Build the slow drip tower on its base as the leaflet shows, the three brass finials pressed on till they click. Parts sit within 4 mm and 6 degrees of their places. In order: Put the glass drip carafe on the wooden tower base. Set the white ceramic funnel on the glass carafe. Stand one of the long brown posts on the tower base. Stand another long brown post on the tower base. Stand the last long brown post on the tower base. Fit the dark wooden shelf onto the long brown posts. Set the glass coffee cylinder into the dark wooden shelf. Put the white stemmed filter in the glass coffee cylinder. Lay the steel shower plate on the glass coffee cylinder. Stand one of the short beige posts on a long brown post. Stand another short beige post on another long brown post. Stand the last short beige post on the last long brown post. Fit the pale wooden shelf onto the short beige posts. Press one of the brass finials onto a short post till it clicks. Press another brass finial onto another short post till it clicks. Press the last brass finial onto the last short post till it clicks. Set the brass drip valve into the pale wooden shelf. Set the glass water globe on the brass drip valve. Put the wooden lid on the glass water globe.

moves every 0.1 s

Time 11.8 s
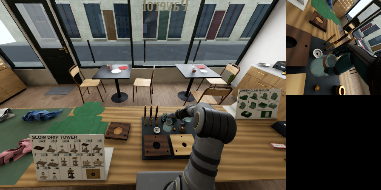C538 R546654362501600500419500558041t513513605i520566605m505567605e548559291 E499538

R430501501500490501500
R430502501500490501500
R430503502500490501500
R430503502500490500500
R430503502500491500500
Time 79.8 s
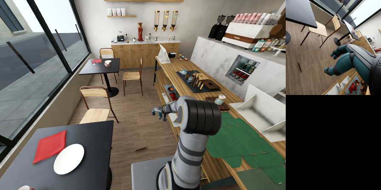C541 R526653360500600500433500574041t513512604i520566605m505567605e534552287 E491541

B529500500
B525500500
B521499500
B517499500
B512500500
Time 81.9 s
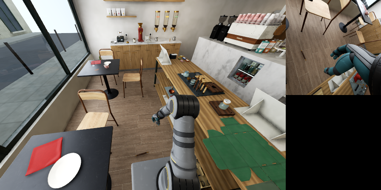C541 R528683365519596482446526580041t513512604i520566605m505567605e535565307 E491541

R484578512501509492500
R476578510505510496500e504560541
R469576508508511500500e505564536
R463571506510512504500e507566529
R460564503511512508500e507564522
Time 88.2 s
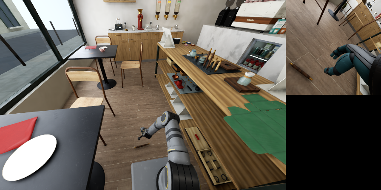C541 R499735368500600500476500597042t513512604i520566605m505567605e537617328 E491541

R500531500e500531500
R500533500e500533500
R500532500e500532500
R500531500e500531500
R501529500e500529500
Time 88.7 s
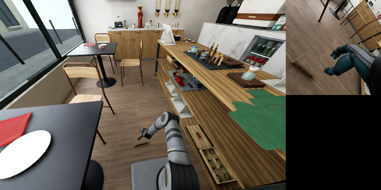C541 R499736368500600500476500597042t513512604i520566605m505567605e537618328 E491541

R501528500e500529500
R500526500e500527500
R500525500e500526500
R500525500e500525500
R500526500e500526500
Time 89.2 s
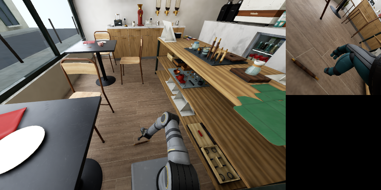C541 R499736368500600500476500597042t513512604i520566605m505567605e537618328 E491541

R500526500e500527500
R500526500e500526500
R500527500e500527500
R500528500e500528500
R500529500e500529500
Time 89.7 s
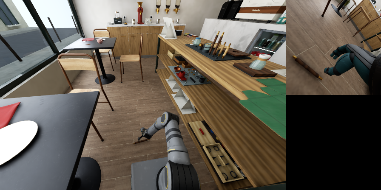C541 R499736368500600500476500597042t513512604i520566605m505567605e537618328 E491541

R500528500e500529500
R500527500e500527500
R500526500e500526500
R500526500e500526500
R500527500e500527500
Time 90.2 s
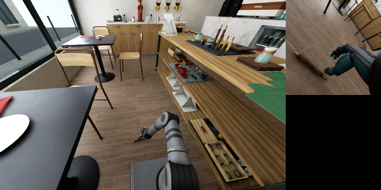C541 R499736368500600500476500597042t513512604i520566605m505567605e537618328 E491541

R500527500e500527500
R500528500e500528500
R501528500e500529500
R501526500e500526500
R500524500e500524500
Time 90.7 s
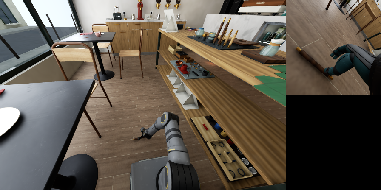C541 R499736368500600500476500597042t513512604i520566605m505567605e537618328 E491541

R500522500e501523500
R500519500e500519501
R500515500e502515500
R500510500
hold
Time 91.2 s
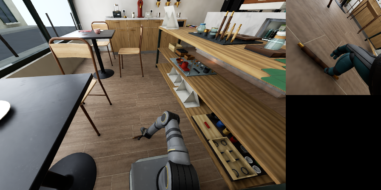C541 R499735368500600500476500597042t513512604i520566605m505567605e538617328 E491541

hold
hold
R500500500
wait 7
R499506500499501500500
R499512500
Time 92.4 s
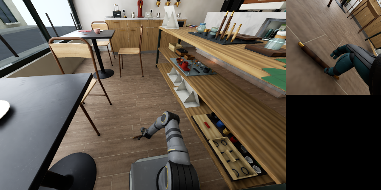C541 R499736368500600500476500597042t513512604i520566605m505567605e537617328 E491541

R499520500
R500524500
R500524500
R500519500
R500512500
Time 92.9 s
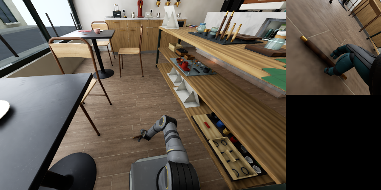C541 R499745368500600499476501597042t513512604i520566605m505567605e536626327 E491541

hold
hold
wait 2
Rt500507500i500494500m500495500
Rt500512500i500489500m500489500
Rt500513500i500488500m500488500
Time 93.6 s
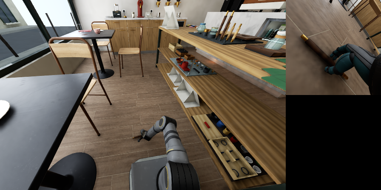C541 R499746368500600499477501597031t513518605i520561606m505562605e535627327 E491541

Rt500511500i500489500m500488500
Rt500504500i500494500m500495500
Rt500499500i500499500
Rt501505498i499497499m500499499
Rt501511497i499495498m500496498
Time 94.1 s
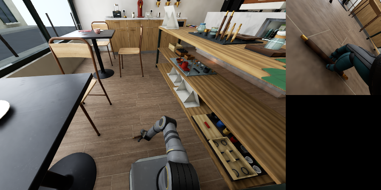C541 R499746368500600499477501597015t513525605i520553606m505553605e535627327 E491541

Rt501514495i499493497m500495497
Rt501513496
Rt501513496i499493498m500494498
hold
hold
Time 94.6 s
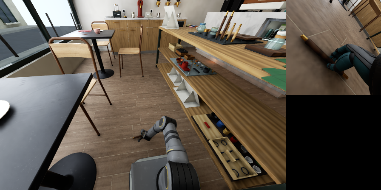C541 R499746368500600499477501597013t513527604i520552605m506553605e535627327 E491541

hold
R500490500
R500480500501500500500
R500467500504497498500
R500459500508494495500
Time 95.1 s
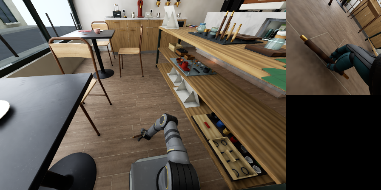C541 R499739368501600502475498597013t513527604i520552605m506552605e536622328 E491541

R501454502512490492500
R502452503515488490500e500462500
R503453504516487489500e497465499
R504455505517487489500e497466497
R504456506517487488500e495467496
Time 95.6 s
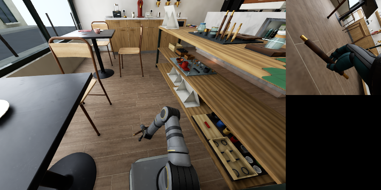C541 R500719371514596525458483589013t513527604i520552605m506552605e535606328 E491541

R504459506517486488500
R504460506517486488500
R505461506517486489500
R506462507517487489500
R506462507517487489500
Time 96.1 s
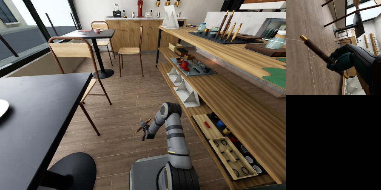C541 R503702374522584550437473573013t513527604i520552605m506552605e533594326 E491541

R506463508517487489500
R506464508517487488500
R506464508518487488500
R506464508518486489500
R507465509517486489500
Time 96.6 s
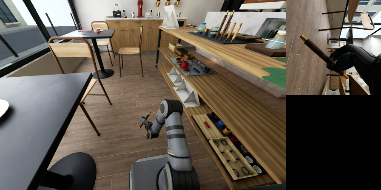C541 R505686378523564573420469552013t513527604i520552605m506552605e532586323 E491541

R507465509517486489500
R507465509517487489500
R508464509517487489500e505485492
R508464510517487488500
R509463510517487488500
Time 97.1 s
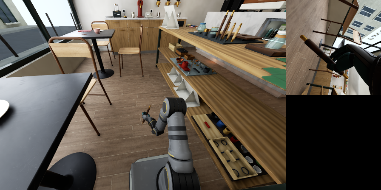C541 R508671382516541590407475528013t513527604i520552605m506552605e533579319 E491541

R509463511518486488500
R510462512518486489500
R510461513517486489500
R510460513517487489500
R510459513516488489500
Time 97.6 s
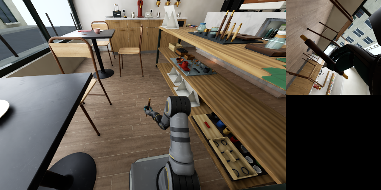C541 R512654387502516599401488504013t513527604i520552605m506552605e534573315 E491541

R510461513515488490500
R508467511513490492500
R507474509510492494500
R505481507507495496500
R504486505505497497500
